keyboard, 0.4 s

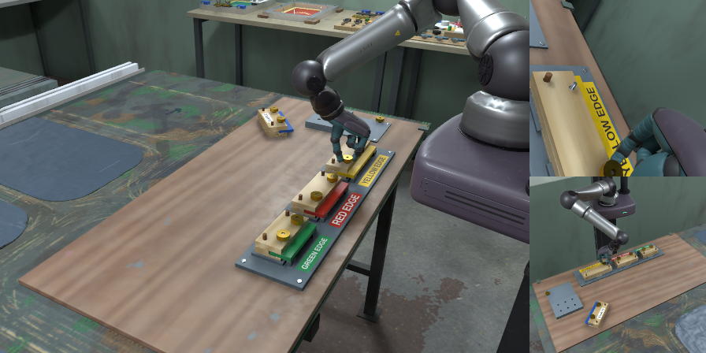R 209 541 1046, 0 100 1, 99 0 17, 10, tips 16 29 124, 15 62 125, 6 45 62, -10 43 55, -22 42 50. Base. Camera 602, 1 50 87, 100 -1 0

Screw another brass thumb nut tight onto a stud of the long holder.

> f1 e47 x10
